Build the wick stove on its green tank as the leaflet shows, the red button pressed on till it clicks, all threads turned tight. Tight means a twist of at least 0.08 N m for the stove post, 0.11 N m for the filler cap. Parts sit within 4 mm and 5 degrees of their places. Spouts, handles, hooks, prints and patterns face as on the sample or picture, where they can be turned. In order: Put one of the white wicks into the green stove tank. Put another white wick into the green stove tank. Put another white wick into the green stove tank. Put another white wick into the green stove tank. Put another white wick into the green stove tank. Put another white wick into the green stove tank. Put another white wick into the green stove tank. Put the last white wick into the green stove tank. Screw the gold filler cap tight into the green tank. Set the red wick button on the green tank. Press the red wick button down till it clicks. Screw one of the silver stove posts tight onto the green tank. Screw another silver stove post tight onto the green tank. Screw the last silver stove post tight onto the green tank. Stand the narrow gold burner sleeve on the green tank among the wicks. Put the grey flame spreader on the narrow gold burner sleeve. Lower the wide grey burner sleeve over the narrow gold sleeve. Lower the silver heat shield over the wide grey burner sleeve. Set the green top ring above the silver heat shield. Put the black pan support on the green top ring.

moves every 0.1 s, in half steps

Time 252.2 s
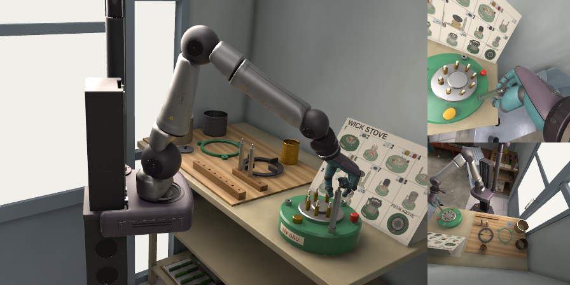C522 R595647534499600499596502528014t515526624i515568625m507543574r490541566l479539559e494554545

R500498502502366498500
R500498500502356498500
R498500500504352499500
R496502497504350499500
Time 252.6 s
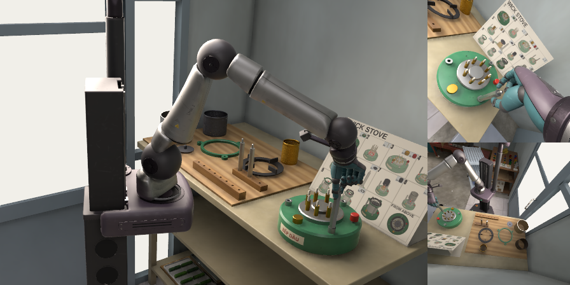C522 R596647534500600499550501587014t515526624i515568625m507543574r490541566l479539559e505560533

R495502497502350500500
R495502497502350502500
R496502497500380502500
R496502497500424502500
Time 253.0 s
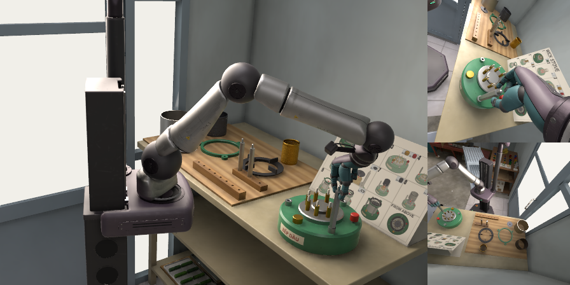C522 R596647534501600500477500597014t515526624i515568625m507543574r490541566l479539559e521572524

R496502497500464502500
hold
hold
R498502502
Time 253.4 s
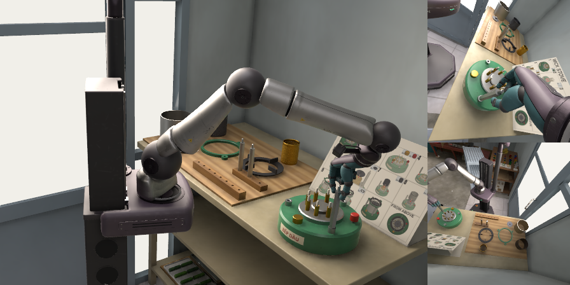C522 R595647534501600500468500595014t515526624i515568625m507543574r490541566l479539559e524575524

hold
Rt500501500i500501500
R498500500500502500500t500505500i500497500
R498500500500504500500
R498500500500506500500t500504500
